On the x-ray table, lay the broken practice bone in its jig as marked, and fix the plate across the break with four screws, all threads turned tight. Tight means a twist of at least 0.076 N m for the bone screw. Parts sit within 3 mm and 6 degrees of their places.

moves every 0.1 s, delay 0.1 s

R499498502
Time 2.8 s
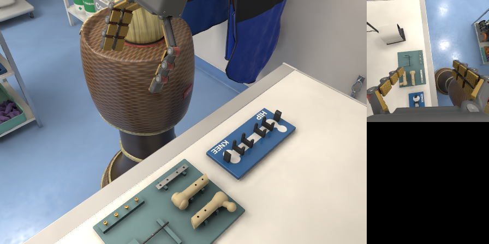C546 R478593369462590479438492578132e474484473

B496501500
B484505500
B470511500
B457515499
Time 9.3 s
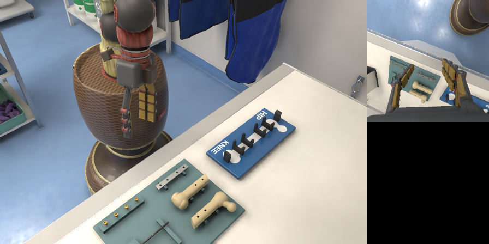C546 R476652391500598479557517580073e448542498

R527500486500544475468
R526499484502544475500
R524498483504544475500
R522498482505544474500
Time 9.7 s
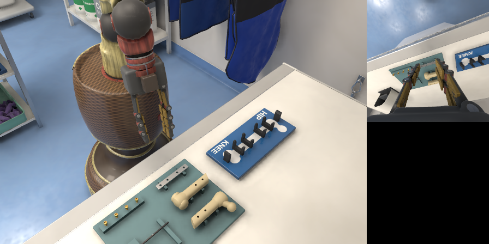C546 R488652384519595474595489528037e449543494

R520498482506544474500
R518497481507543474500
R516497481507540475500
R514502482506533479500
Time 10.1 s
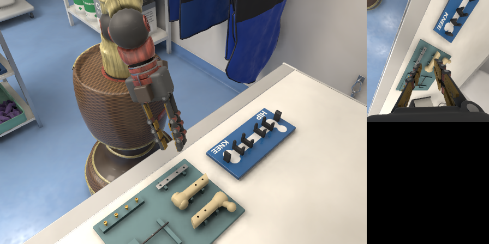C546 R495652377531589467587459472036e449544491

R511508485505525484500
R509515488503515490500
R507518492501506495500
R505516495
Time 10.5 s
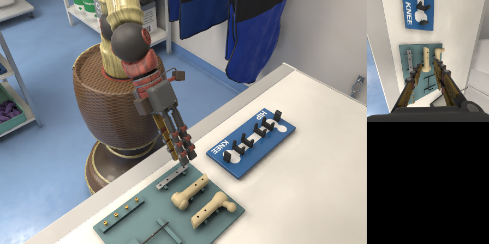C546 R501657369538584460558445439036e451546484

R503509498
R501504500
hold
hold
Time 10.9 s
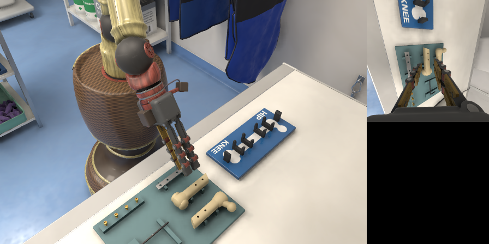C546 R502662368538583460557445440036e452547482

hold
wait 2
R500496502
hold
R499497502
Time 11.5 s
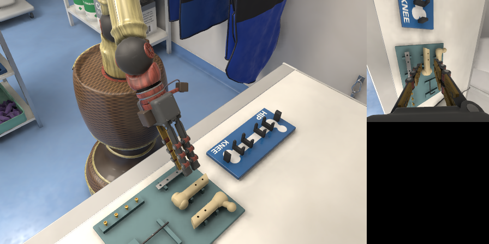C546 R502661368538583460557445440036e452547482

hold
hold
R500498502
hold
hold
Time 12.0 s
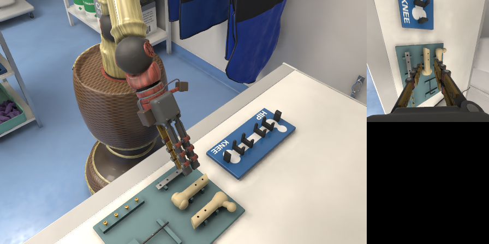C546 R502661368538583460557445440036e452547482

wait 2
R500502499500501500500
R502506498
R504513495
R506517493500500500500
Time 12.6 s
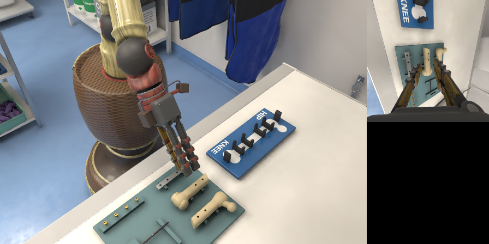C546 R503663368538583460557445439036e453548480

R507519492
R507517493500501501500
R505513494
R505510496
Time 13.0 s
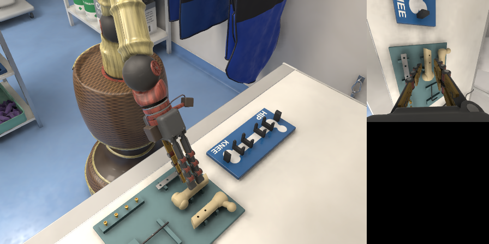C546 R505671364537584460557446438036e455551474

R503506498
R501503499
hold
hold
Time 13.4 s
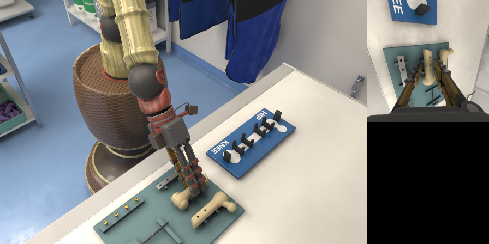C546 R507675362536584460557446438036e456553471

hold
R500498502500500499464
hold
R499498501500500500500
hold
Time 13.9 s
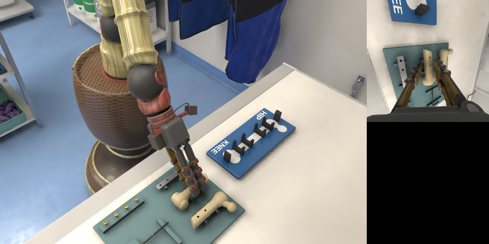C546 R507675362537584460557445438036e456553471

hold
hold
hold
hold
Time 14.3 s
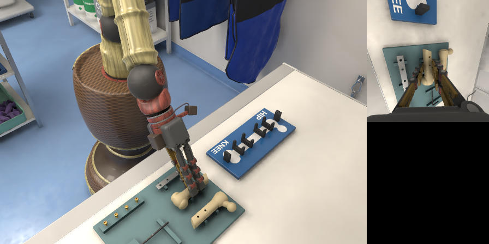C546 R507675362537584460557446438025e456553471

hold
hold
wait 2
R500496502
R500492502
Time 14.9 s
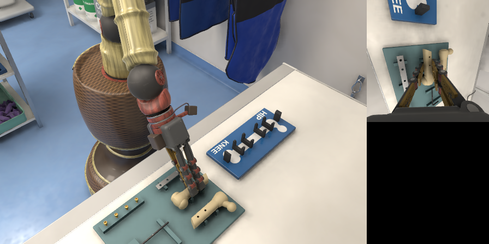C546 R507675362537584460557446438024e456553471

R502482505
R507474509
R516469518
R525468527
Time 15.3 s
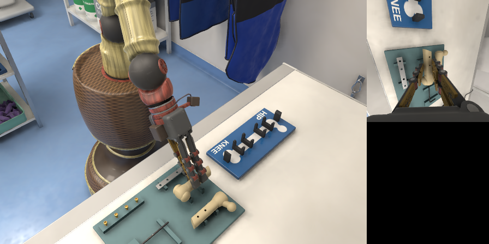C546 R510666366537584460557445438024e456549477

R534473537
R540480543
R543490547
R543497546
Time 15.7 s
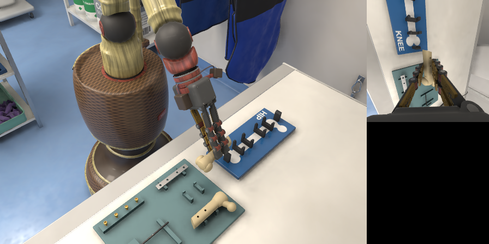C546 R526658383536584459557446438024e457545490

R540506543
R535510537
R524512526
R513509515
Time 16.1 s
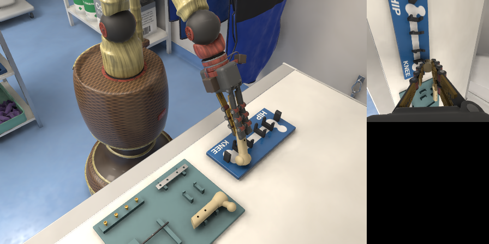C546 R540661397536584459557445439021e460544494

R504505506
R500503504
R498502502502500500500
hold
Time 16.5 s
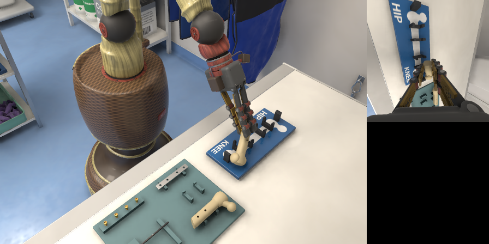C546 R542662399537583459557444440022e461544494

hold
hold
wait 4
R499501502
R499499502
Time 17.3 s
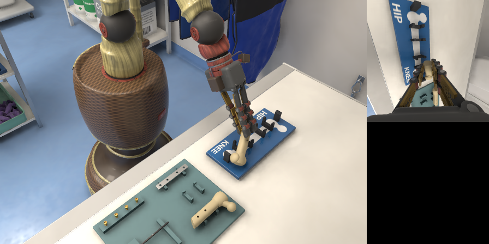C546 R543662399537583459557444440022e461544494

R499495501
R499490501
R498484499
R498480498
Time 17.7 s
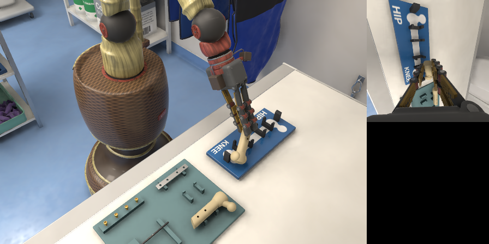C546 R543659399537584460557446438022e460544495

R498479498
R498481499
R499485499
R499489500
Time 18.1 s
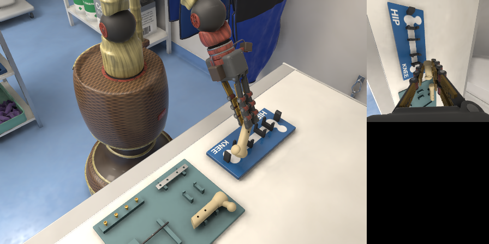C546 R542652398537584460557446438022e458543497

R499494500
hold
hold
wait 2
R498498499499501499500
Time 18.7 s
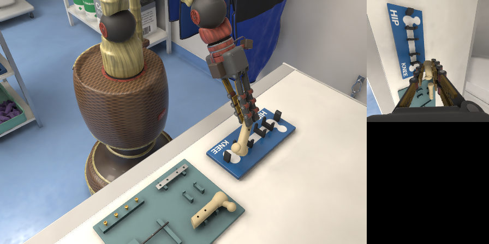C546 R542651398537584460557446438022e458543498

R495497496499502497500
R491498493497503495500
R488499489495504493500
R485500485493506492500
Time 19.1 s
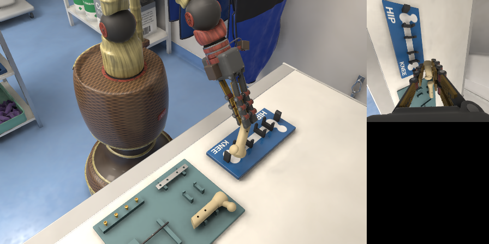C546 R539651395541579455550439439022e456543498

R481500482490508492500
R480500480488510493500
R480501481486510493500
R479504480485510494500
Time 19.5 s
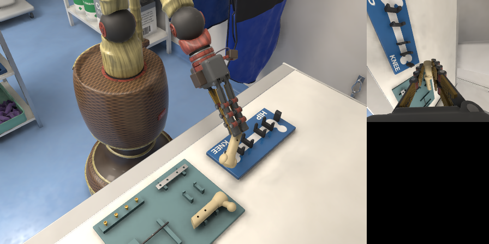C546 R532651387542566438535425444022e455543499

R476506478485511495500
R477508479486511498500
R480509481487512501500
R482511484488513505500
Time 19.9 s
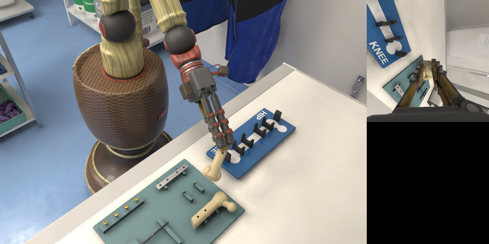C546 R523655378533550420525414456022e458544493

R484512485490513509500
R486514488493513511500
R488515490496513513500
R491516493497512513500
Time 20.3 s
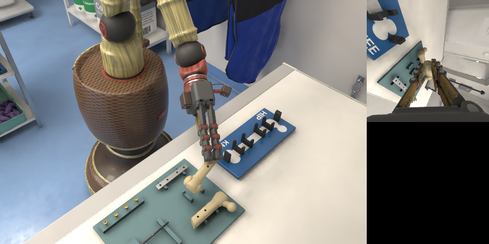C546 R517661372510545411530413460022e468548485

R493517496499511512500
R495517498500508510500
R498514499501505507500
R499510500
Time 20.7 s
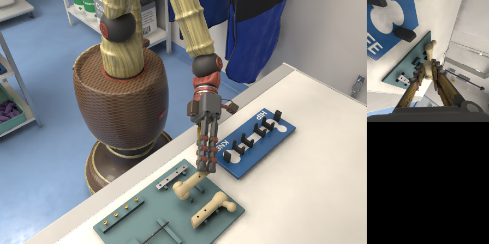C546 R514669370493545411538418456022e477553479

R499505500500501501500
R499501501
hold
hold
hold
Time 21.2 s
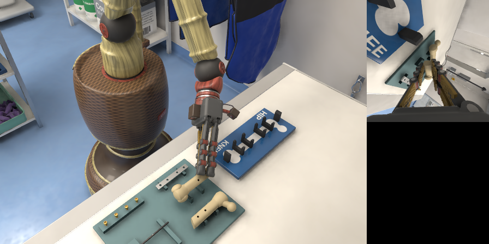C546 R514670370491545411538419456022e478554477

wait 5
R499499501
R500501501
R500502501
R500502500
R499503500
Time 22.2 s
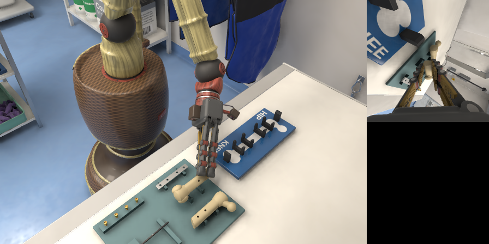C546 R514671370491545411538419456022e479555477

R499503501
R499503501
R500503501
R500503501
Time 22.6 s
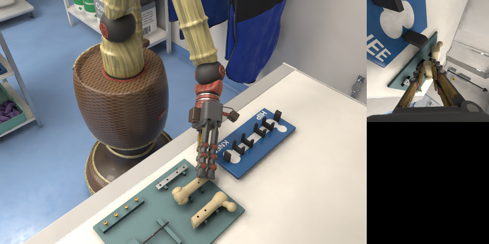C546 R514673370491545411538419456022e480556476

R500502501
R499501501
R499500501
R499500501
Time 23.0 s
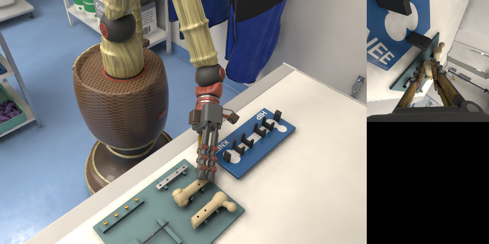C546 R514675370491545411538419456022e481556475

R500500501
hold
R499500501500500500510
hold
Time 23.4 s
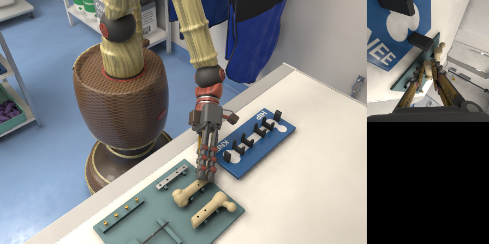C546 R514675370491544411538419456022e481557475

R499498501
hold
hold
hold
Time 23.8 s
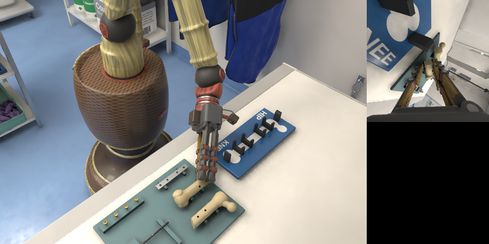C546 R514675370491544411538419456031e481557475

hold
hold
R500498502
R500497504
R500495507
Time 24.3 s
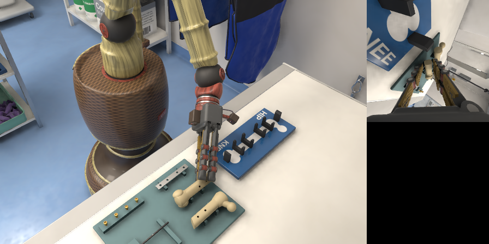C546 R514675371491544411538419456032e481556475

R500494510
R501492512
R500491512501499498504
R500488509502497496500
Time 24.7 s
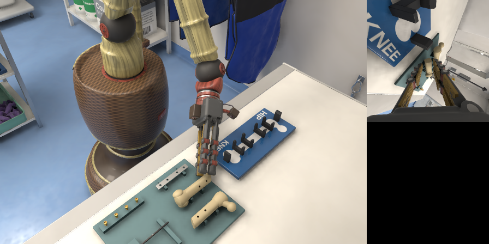C546 R515673375492545411538419456032e479554479

R500487506504495493500
R500488502508493490500
R500489498510492489500
R499489496512491489500
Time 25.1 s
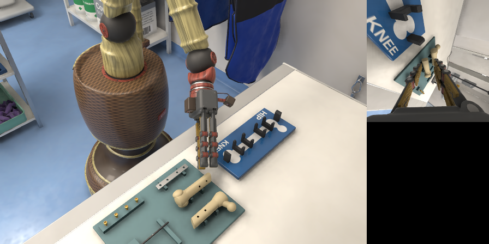C546 R515668376507553416531419451036e469549484

R499490495513490490500
R498489493514490491500
R498489492515491493500
R498488490515491495500
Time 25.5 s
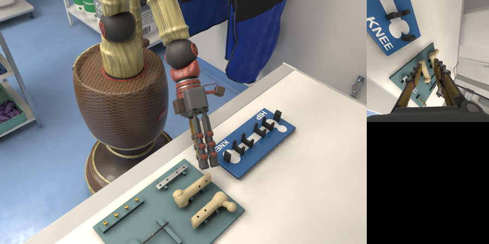C546 R515665373525567430528426439036e459545487

R499490490515490496500
R498492489515489496500
R497492489515489497500
R497492490514489498500
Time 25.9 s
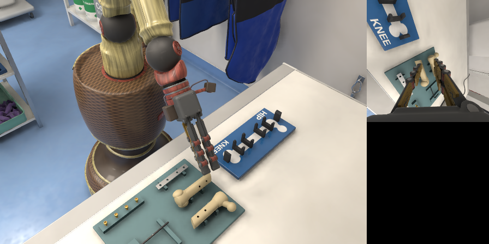C546 R515662368538579451535439429036e456545481

R498493491514488498500
R499494491514489500500
R498495491513489503500
R498497493512490507500
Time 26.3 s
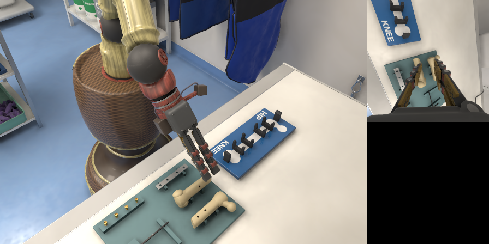C546 R514660364544586472545453424036e456548473

R498498494512491510500
R498498495512493512500
R498499496511494514500
R498500497509495515500
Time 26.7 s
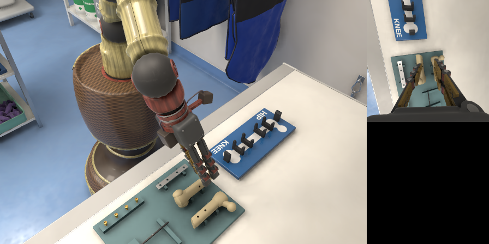C546 R513660360530595496561478424036e461556458

R498500497508496516500
R498500498508498517500
R498501499507499517500
R498502500506499516500
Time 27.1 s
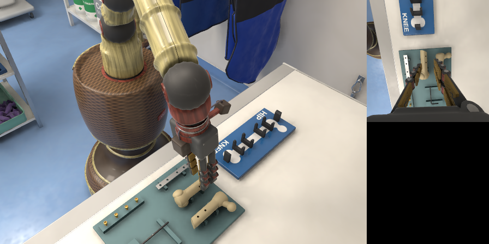C546 R512660359506599509567502426036e469565448

R499501501504500515500
R499500501503500512500
R499500502502500508500
hold
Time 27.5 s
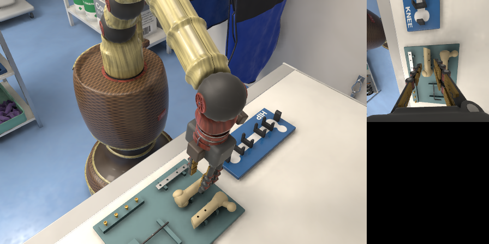C546 R511661359489598514565518426036e476571444

R499499502500500501500
hold
hold
hold
hold
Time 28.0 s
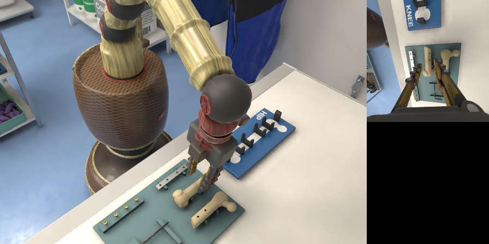C546 R511661359488598514565519426036e476572443

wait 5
R499502502
R499506503
R498511504
R498514504
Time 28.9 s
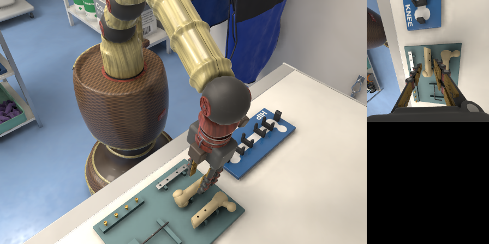C546 R511664359488598514565519426036e476572443

R497516504
R497515504
R498512503
R498509502
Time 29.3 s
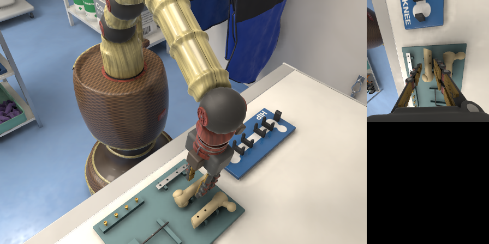C546 R510671360488598514565519427036e476572443

R499505502
R499502502
hold
hold
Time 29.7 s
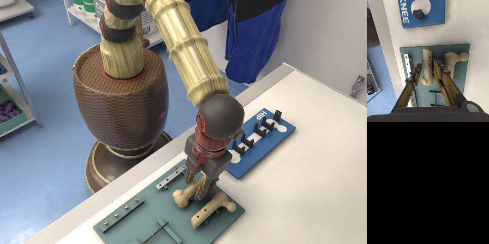C546 R510673360488598514565519427036e476573443

R500498502500501500464
hold
hold
R499498501
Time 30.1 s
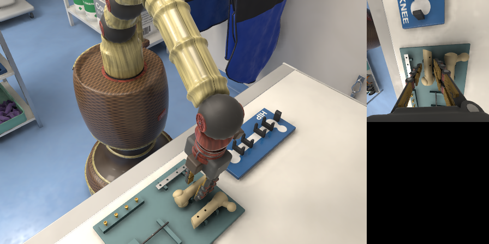C546 R510674361488598514565519426036e476573443

hold
hold
hold
hold
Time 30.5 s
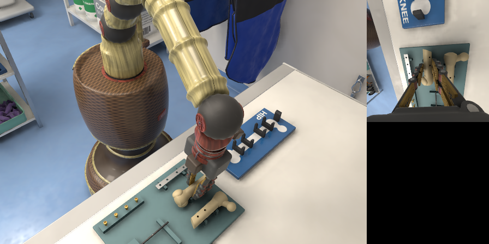C546 R510673361488598514565519426025e476573443

hold
hold
R500495501
R500492502499500499500
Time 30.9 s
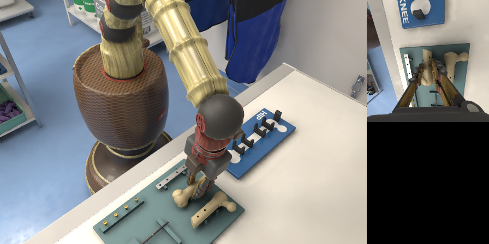C546 R510673361488598514565519426024e476573443

R501484503497500498500
R502477506494500496500
R507472509489499493500
R511473514485499490500
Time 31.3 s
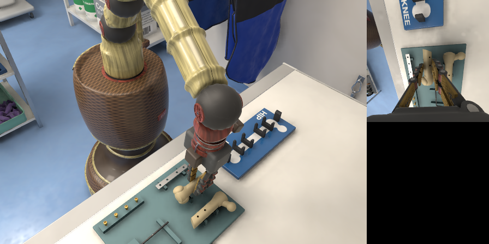C546 R511668361491599510565514425024e474568447

R517476520481500488500
R521481526480500486500
R526486534484499487500
R531489540488499488500
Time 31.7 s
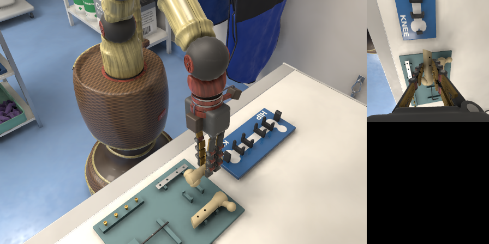C546 R519659370510598481565479427024e466549473

R537495545491499488500
R538501548493498487500
R535507546492498487500
R530512539490498487500
